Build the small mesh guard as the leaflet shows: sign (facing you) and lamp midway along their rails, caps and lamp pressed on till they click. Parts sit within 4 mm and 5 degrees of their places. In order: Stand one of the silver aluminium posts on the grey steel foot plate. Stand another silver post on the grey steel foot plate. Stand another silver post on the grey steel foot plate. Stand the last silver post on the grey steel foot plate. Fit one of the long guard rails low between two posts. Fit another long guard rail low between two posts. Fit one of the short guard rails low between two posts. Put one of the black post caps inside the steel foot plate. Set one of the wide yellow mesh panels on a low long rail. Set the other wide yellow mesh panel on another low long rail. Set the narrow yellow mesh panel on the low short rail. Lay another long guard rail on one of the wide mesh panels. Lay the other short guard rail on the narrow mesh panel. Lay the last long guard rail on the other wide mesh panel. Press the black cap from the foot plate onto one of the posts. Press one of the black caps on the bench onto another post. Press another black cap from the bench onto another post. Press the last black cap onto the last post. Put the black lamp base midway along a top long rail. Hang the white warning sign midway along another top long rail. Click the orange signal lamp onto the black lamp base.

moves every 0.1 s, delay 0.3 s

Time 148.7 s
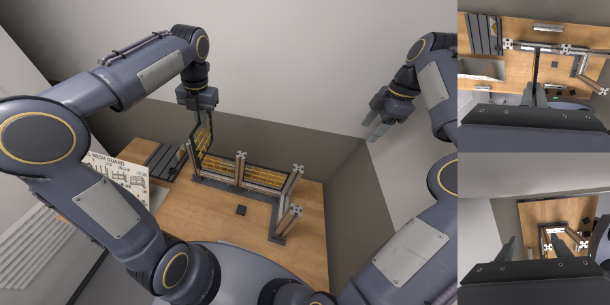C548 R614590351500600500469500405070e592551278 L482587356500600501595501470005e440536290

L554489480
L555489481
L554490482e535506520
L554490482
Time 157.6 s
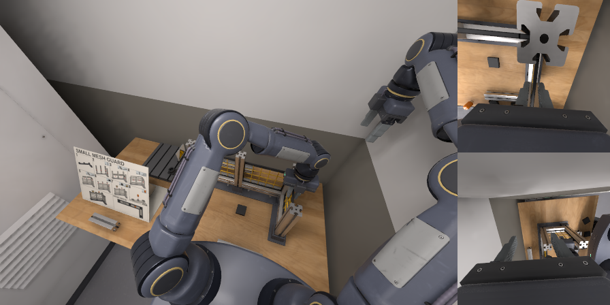C548 R614590351500600500469500405070e591550278 L565654327497600491595500469025e498560319

hold
hold
L499481499
L499462499
L498451499
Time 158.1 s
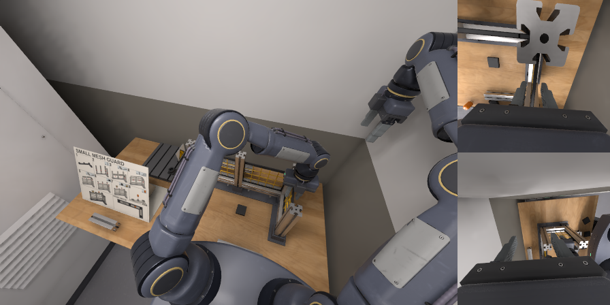C548 R614590350500600500469500405070e591550277 L565654327497600491595500469029e498560319

L499446499
L499445499
L499445500
L499445502500499500500
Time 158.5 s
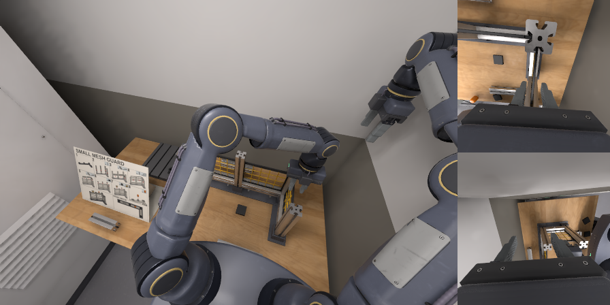C548 R614590350500600500469500405070e591550277 L565641327497600491595500469029e495555316

L500447506500497500540
L503456517499492500500
L505470528498487501500
L505496536498484501500
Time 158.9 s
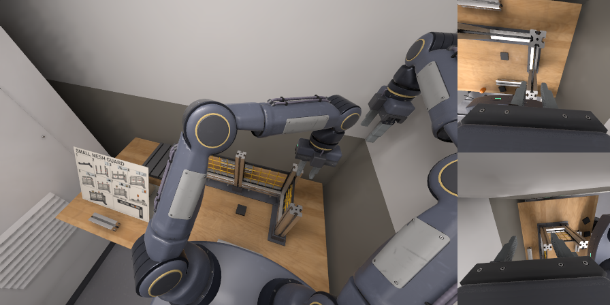C548 R614590350500600500469500405070e591550277 L565614328498600491596500470029e492550312

L503520538498482500500
L497533537498481500500
L490535535498481499500e494516522
L484535531499481499500e487511521
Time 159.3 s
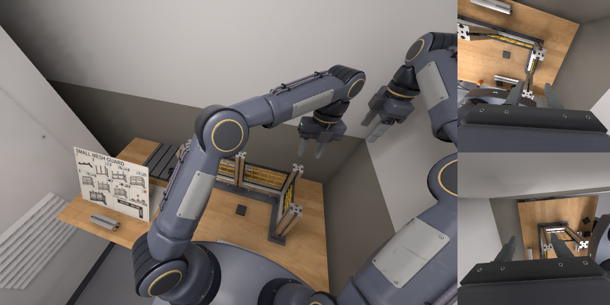C548 R614590351500600500469500405070e591550278 L568606341499599488599500490052e497554313

L480536529499481499500
L477536527499481498500
L475537527499481498500
L473537527498481498500
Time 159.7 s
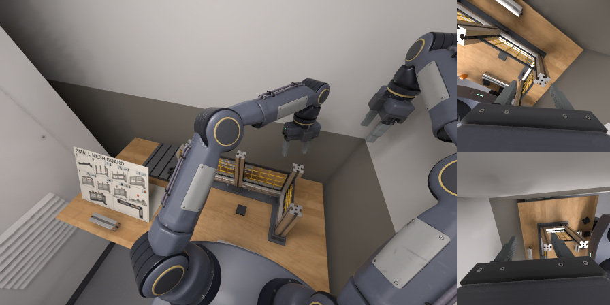C548 R614590350500600500469500405070e591550277 L563621355503599485598499519069e495561322

L472538526498481498500
L471537525499481499500
L472536524499482499500
L471537526498481498500
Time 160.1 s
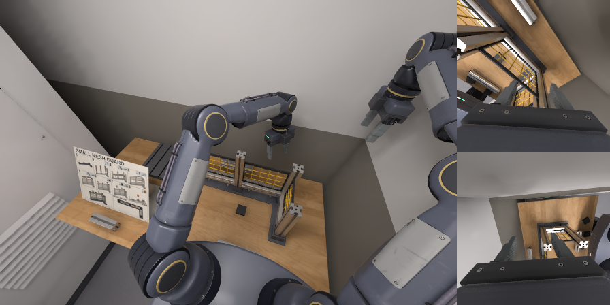C548 R614590350500600500469500405070e591550277 L553638368511598484588498547069e487563328

L472537526498481498500
L472536526499482499500
L471538526499481499500
L472536526499481498500
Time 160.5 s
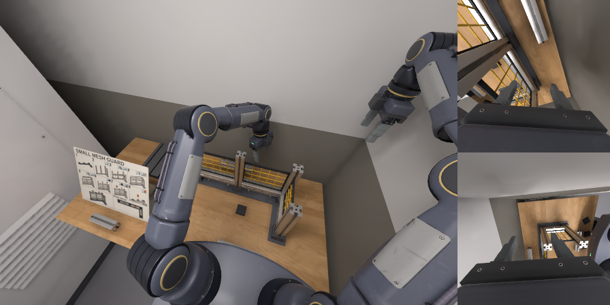C548 R614590350500600500469500405070e591550277 L541655379517597485571498570069e480568334

R499499499 L472537525498481498500
L473539525498482498500
L477539522499485499500
L484536514500490500500
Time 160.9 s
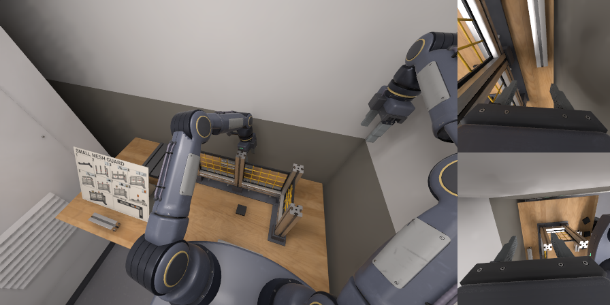C548 R614590350500600500469500405070e591550277 L529671391523597489548499588069e475576341

L493528505500495500500e496523508
L498515501e496515505
Le500505501
L500499499
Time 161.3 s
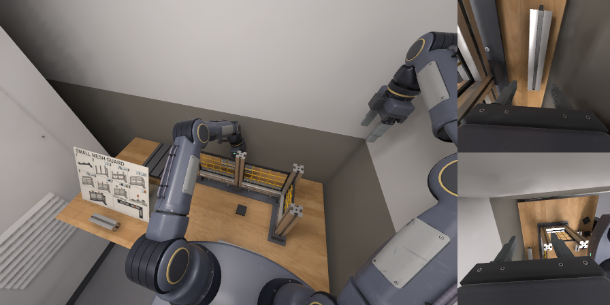C548 R614590350500600500469500405070e591550277 L521688399526596491531500595069e472588346

hold
hold
hold
hold
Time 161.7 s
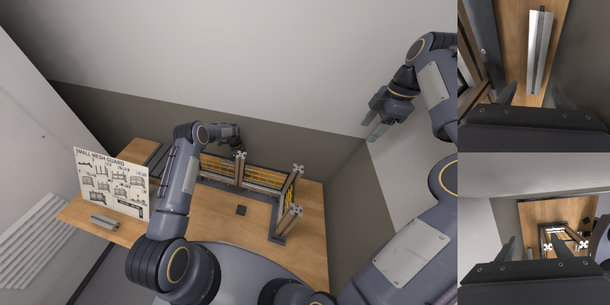C548 R614590350500600500469500405070e591550277 L520690399526596491530500595069e471591348

L500499499
L501499499
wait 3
L499512499
L499524500
L499529500
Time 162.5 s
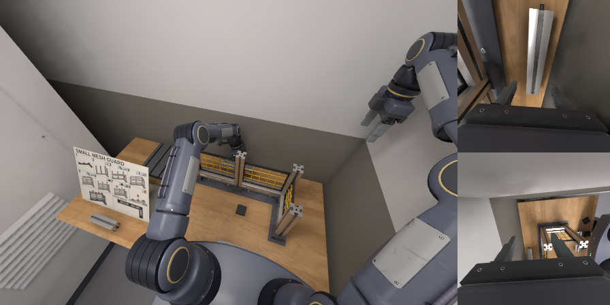C548 R614590350500600500469500405070e591550277 L521690399526596491530500595069e472591348

L499528500
L499525499
L499519499501500499500
L499510499
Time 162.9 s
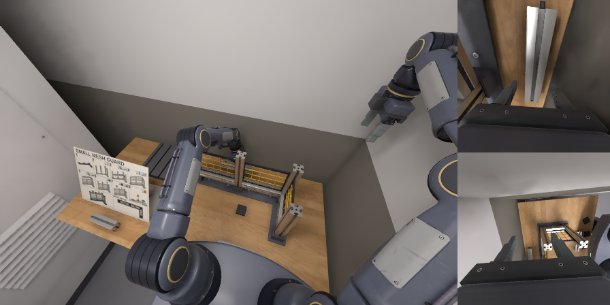C548 R614590350500600500469500405070e591550277 L521699400526596491530501595069e473598349

hold
hold
L500499499500500500460
L500499499500500500460
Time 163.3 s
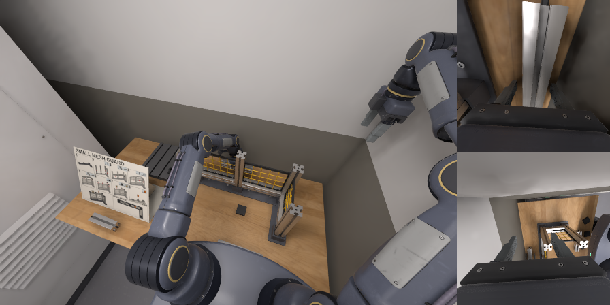C548 R614590350500600500469500405070e591550277 L520708400526596492530500595069e473604350

L500499499500500500460
hold
L500499499500500500460
L500499499500500500460
L499499499500500500460
hold
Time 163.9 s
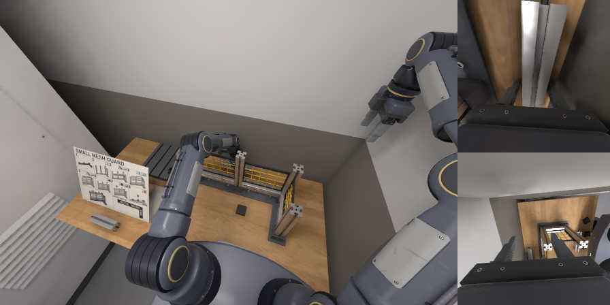C548 R614590350500600500469500405070e591550277 L520708400526596492530500595060e473604350

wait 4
L501482498
L503465497
L510455493
L517453487
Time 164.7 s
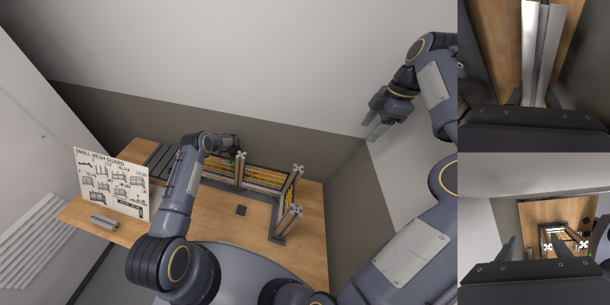C548 R614590350500600500469500405070e591550277 L520708400526596492530500595040e473604350

L523452484
L524455483
L525456482
L525456482
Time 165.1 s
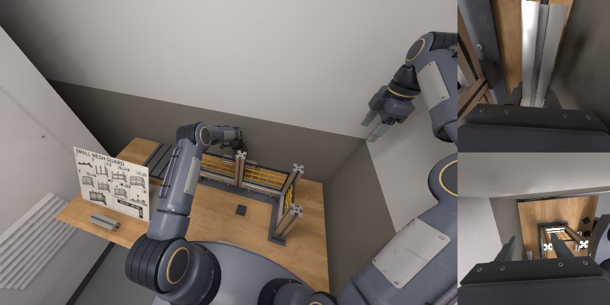C548 R614590350500600500469500405070e591550277 L525691397527596492530500595040e474590347

L525456482
L525455482e508479486
L524455482e508481486
L524455481e509482485
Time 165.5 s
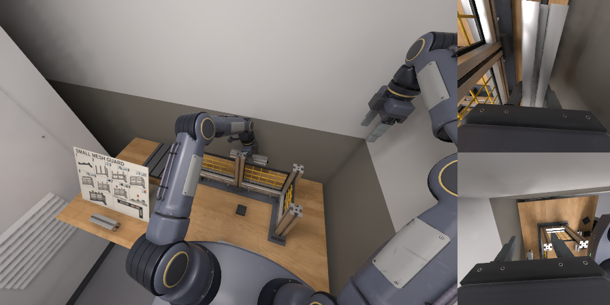C548 R614590350500600500469500405070e591550277 L536672389526596492530500595040e478576340

L522456479
L519454477
L514456475
L510456472
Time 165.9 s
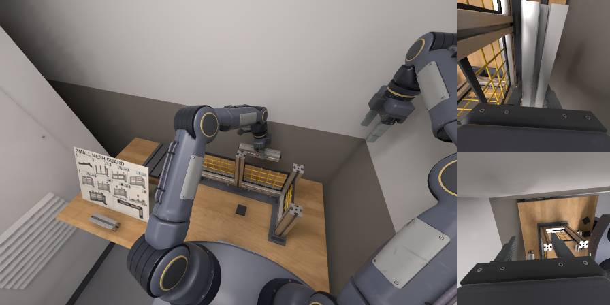C548 R614590350500600500469500405070e591550277 L547653382526596492530500595040e481567333

L503457469
L496462467
L490480467500501500500
L488499469
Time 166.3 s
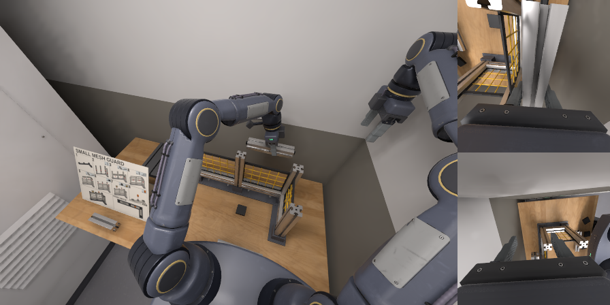C548 R614590350500600500469500405070e591550277 L554634371527596492530500595040e482557324

L491515482
L496521493
L498515499
hold
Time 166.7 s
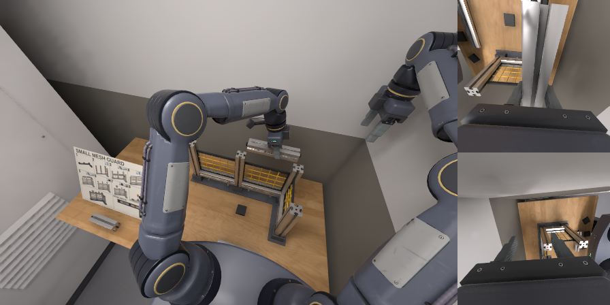C548 R614590350500600500469500405070e591550278 L551625357527596492531500595040e476547315

hold
hold
hold
hold
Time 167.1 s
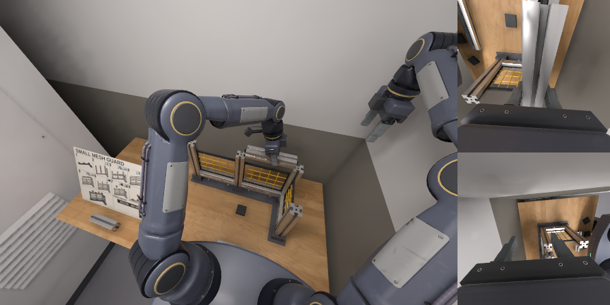C548 R614590350500600500469500405070e591550277 L550631356527596491531500595040e475548316

hold
L499503500500500501500
L499508501
L499510501
L498511500
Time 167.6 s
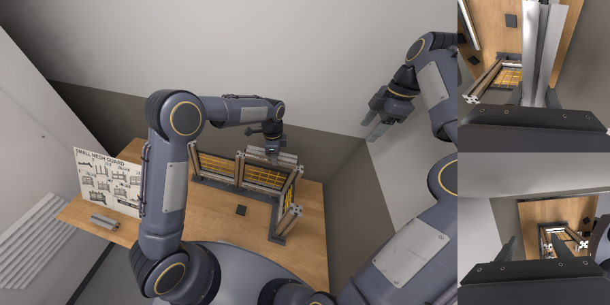C548 R614590350500600500469500405070e591550277 L550631356526596491531500595040e476548316

L498512499
L498511499
L499505499
L499500499
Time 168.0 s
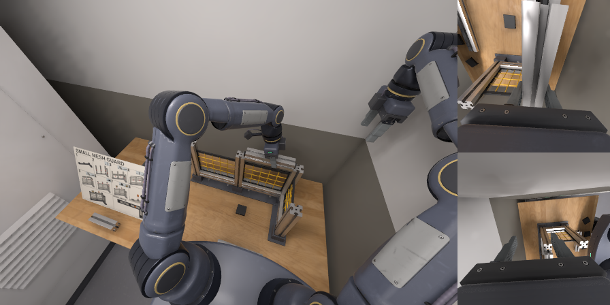C548 R614590350500600500469500405070e591550277 L550637356526596491531500595040e477549317

hold
hold
L499506499e500504505
L499512499e502506507
L499514499e503506506
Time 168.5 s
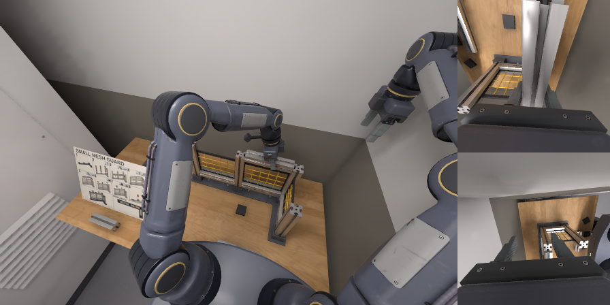C548 R614590350500600500469500405070e591550277 L550639356526596491531500595040e477550318

L499511499
L499508499
L499507499
L499504499
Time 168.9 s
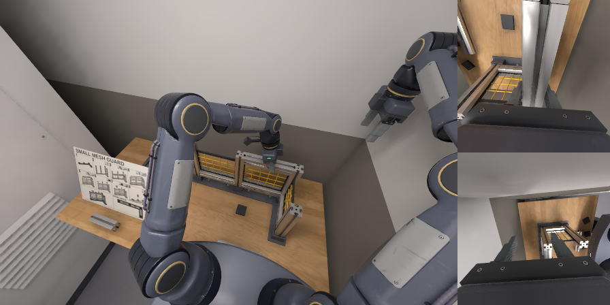C548 R614590350500600500469500405070e591550277 L550644356526596491531500595040e478551320

hold
hold
L498502499500500501520
hold
hold
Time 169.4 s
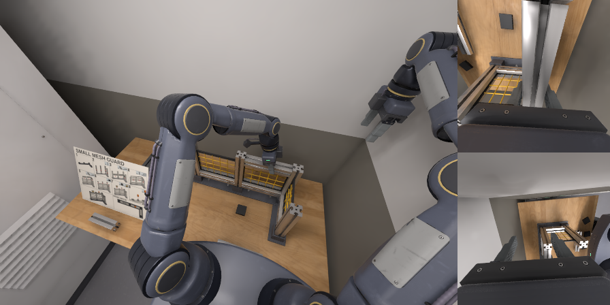C548 R614590351500600500469500405070e591550277 L550647356526596492531500595040e479552321

hold
hold
hold
hold
hold
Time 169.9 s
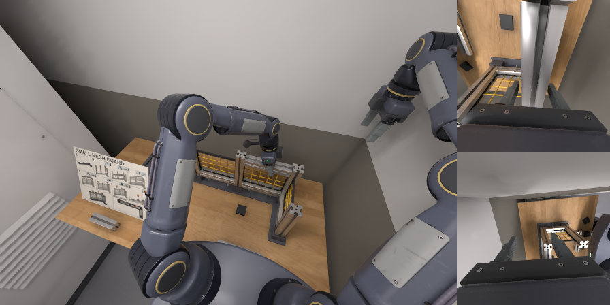C548 R614590351500600500469500405070e591550277 L550648356525596491531500595060e479553321

L499488499
L499476499
L500468499
L500465500
L500471499
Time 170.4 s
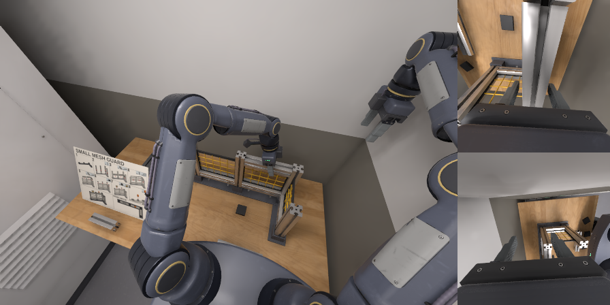C548 R614590350500600500469500405070e591550277 L550646356525596491531500595060e478552320

L499480499
L499489499
hold
L499499499
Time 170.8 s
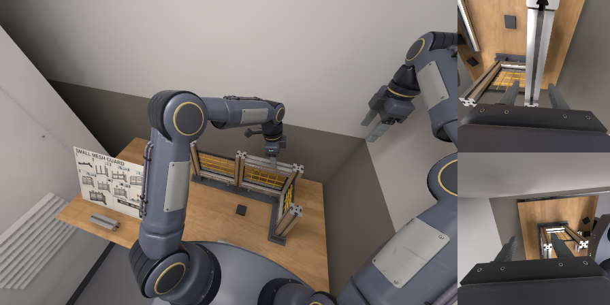C548 R614590350500600500469500405070e591550278 L550632356525596492531500595060e476548317

hold
B499500500
B491501500
B476503500
B462505500
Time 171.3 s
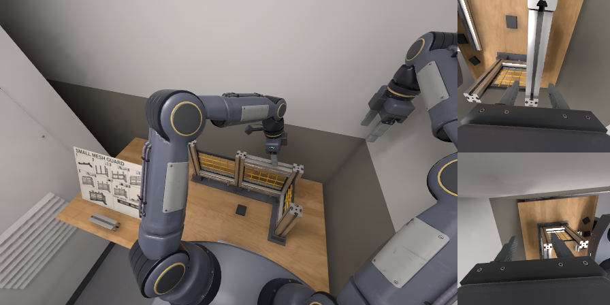C548 R614590351500600500469500405070e591550277 L550630356525596491531500595060e476548316

B452507500
B451507500
B455506500
B466505500
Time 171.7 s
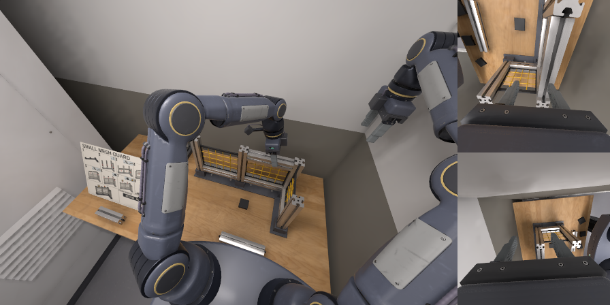C548 R613589350500600500469500405070e592550278 L550629355525596491531500595060e476547317

B482503500
hold
hold
hold
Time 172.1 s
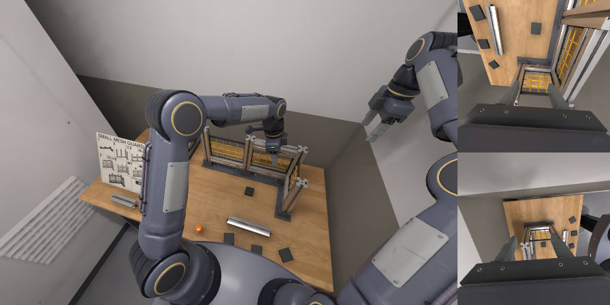C548 R614589351500600501469500405070e592550280 L550629357525596492531500595060e477548318

hold
R498498497 L495499497500500500510
L481504498
L465509498501500501500
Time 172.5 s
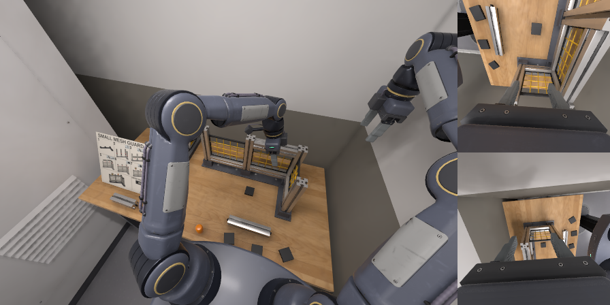C548 R614590351500600500469500405070e591551278 L550630356525596491531501595060e476548316

L453511497501500502500
L448512495501500502500
L446513495501500502500
L445514496500500503500
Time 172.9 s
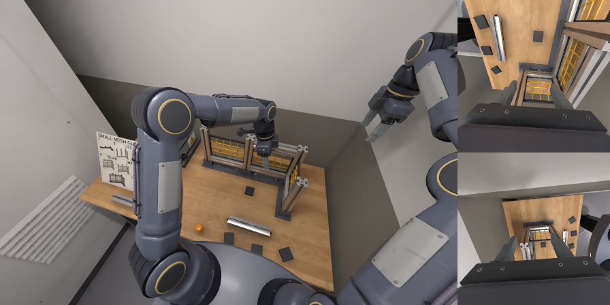C548 R614590351500600500469500405070e591550278 L540633355524597492531500595070e471546315

L446514496500500503500
L447513495501500502500
L447513495501500502500
L446513496501500503500
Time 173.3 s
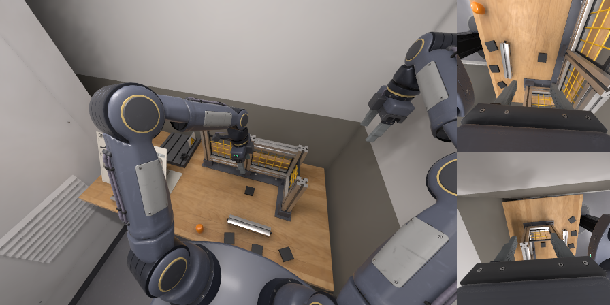C548 R614590351500600500469500405070e591550278 L516639354521598493531500595070e458542310

L447513496
L446514496500500502500
L445514495500500503500
L447513495501500503500
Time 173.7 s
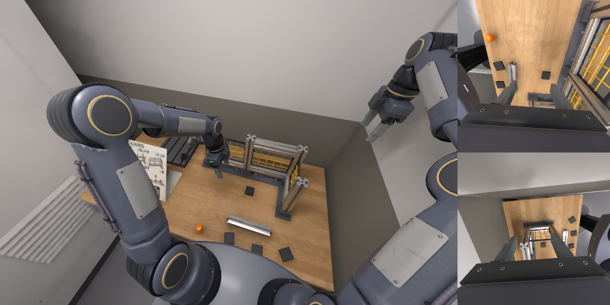C548 R614590351500600500469500405070e591550278 L493645353518598495531500595070e448540305

L448513495501500503500
L448513496
L446513496501501502500
L446513496501500503500
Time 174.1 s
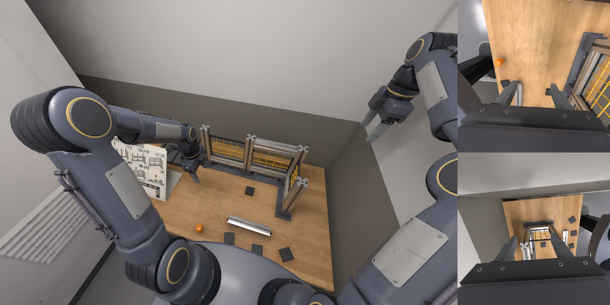C548 R614590351500600500469500405070e592551278 L470651351515599495531500595070e441540300

L448513495501500503500
L447513496501500503500
L446513496501500503500
L447513495
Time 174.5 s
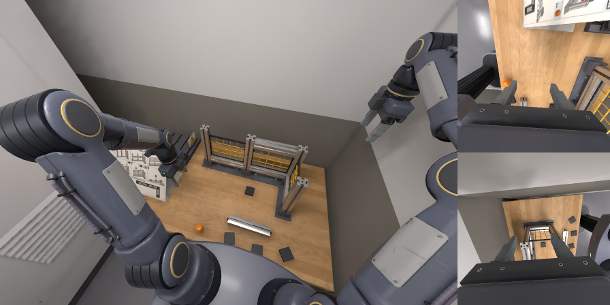C548 R614590351500600500469500405070e592551278 L446657350511599496531500595070e436541299

L446514495501500502500e484510508
L447513496501500503500e483512508
L448513496501500503500
L448513495501500503500
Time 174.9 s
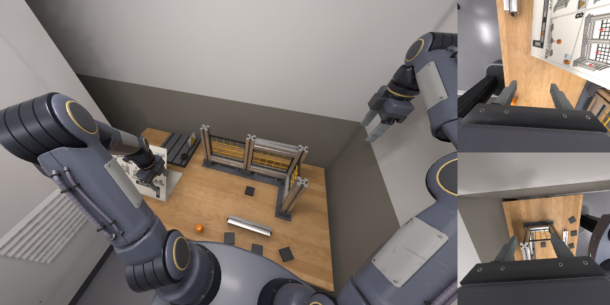C548 R614590351500600500469500405070e592551278 L422663348509600497532500595070e431543301

L447513495
L446513496501500502500
L448514496501500503500
L448516495501500503500
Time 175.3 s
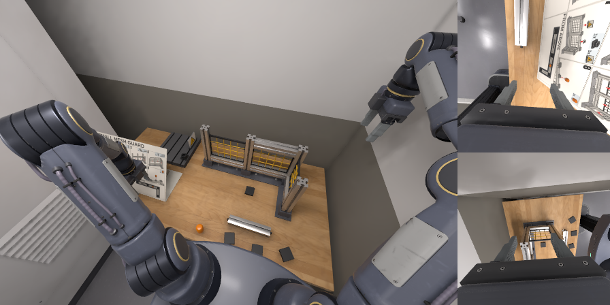C548 R614590351500600500469500405070e592551278 L399669347505600499532500595070e424549305

L456524496501500502500
L464533497501500502500
L479535498
L493528499
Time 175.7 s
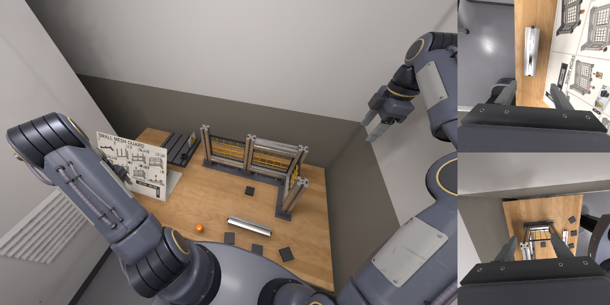C548 R614590351500600500469500405070e592551278 L376677345502600499532500595070e414558309

L499516499
L501504499
L501499499
hold
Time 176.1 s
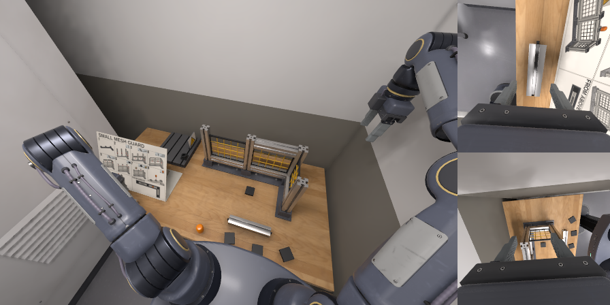C548 R614590351500600500469500405070e592551278 L369691345501600500532500595070e406570314

hold
hold
hold
L502499500
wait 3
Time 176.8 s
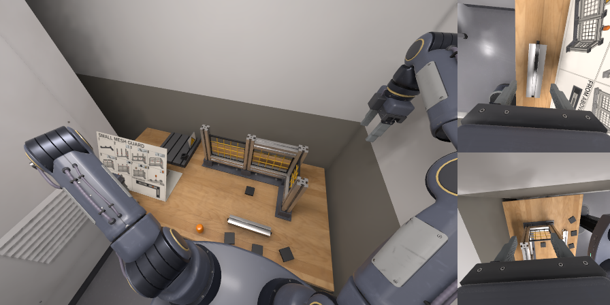C548 R614590351500600500469500405070e592551278 L369691345501600500532500595070e406571314

L501511500
L501524501
L501530500
L500529499
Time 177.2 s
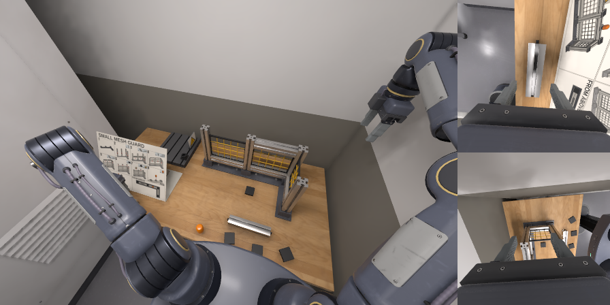C548 R614590351500600500469500405070e592551278 L369691345500600500532500595070e406571314

L501524499
L501518499
L500509499
hold
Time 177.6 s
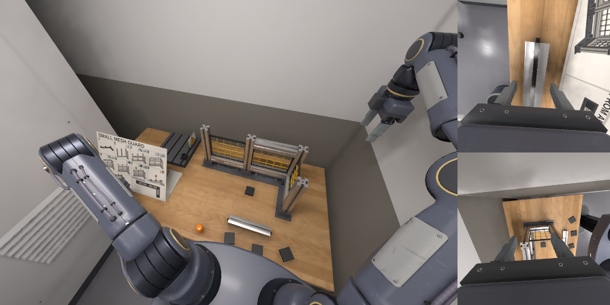C548 R614590351500600500469500405070e592551278 L369704345501600500532500595070e403579318

hold
L501498499500500501460
L501499499500500500460
L501499499500500500460
